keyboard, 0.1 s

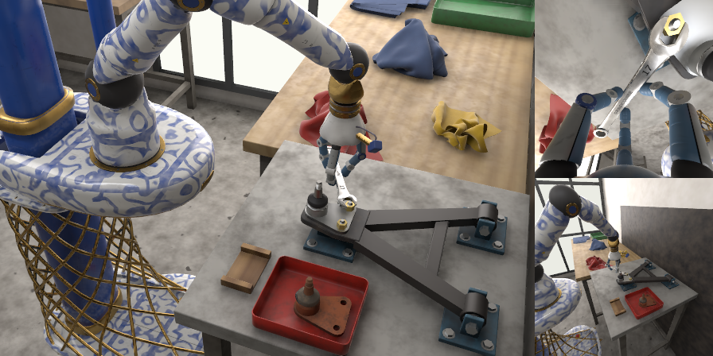R 154 726 933, 2 100 1, -99 2 -10, 34, tips 0 -10 147, 25 20 147, -28 19 147. Base. Camera 801, 0 62 78, 100 0 0

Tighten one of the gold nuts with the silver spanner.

> d1 s1 e1 x15
